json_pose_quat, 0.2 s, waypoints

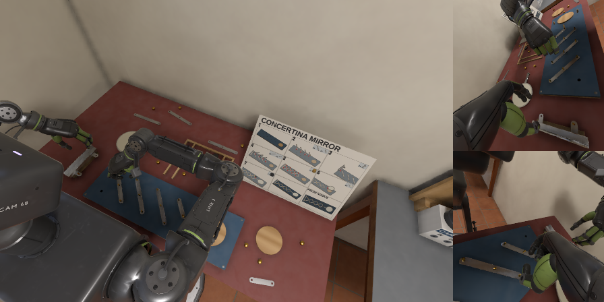R 258 151 89, -5 -2 -100, -55 83 1, 10, tips 18 29 106, 18 65 108, 6 43 74, -10 40 66, -21 39 60. L 278 380 131, 1 -1 -100, -61 80 -1, 52, tips 15 -15 125, 23 -82 126, 6 -83 125, -10 -41 66, -21 -39 59. Base. Camera 77 -300 838, 52 18 -84, 41 -91 6
{"right": {"position": [0.258, 0.151, 0.089], "rotation": [0.026, 0.289, -0.957, 0.003], "gripper": 0.010, "thumb": [0.018, 0.029, 0.106], "index": [0.018, 0.065, 0.108], "middle": [0.006, 0.043, 0.074], "ring": [-0.010, 0.040, 0.066], "little": [-0.021, 0.039, 0.060]}, "left": {"position": [0.278, 0.380, 0.131], "rotation": [0.003, -0.319, 0.948, -0.007], "gripper": 0.052, "thumb": [0.015, -0.015, 0.125], "index": [0.023, -0.082, 0.126], "middle": [0.006, -0.083, 0.125], "ring": [-0.010, -0.041, 0.066], "little": [-0.021, -0.039, 0.059]}, "base": [0.000, 0.000, 0.000]}

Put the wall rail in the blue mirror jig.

{"right": {"position": [0.279, 0.102, 0.090], "rotation": [0.028, 0.217, -0.976, 0.001], "thumb": [0.017, 0.029, 0.106]}, "left": {"position": [0.270, 0.389, 0.118], "rotation": [0.003, -0.246, 0.969, -0.001], "gripper": 0.038, "thumb": [0.015, -0.019, 0.125], "index": [0.023, -0.075, 0.126], "middle": [0.006, -0.076, 0.125], "ring": [-0.010, -0.041, 0.065]}}
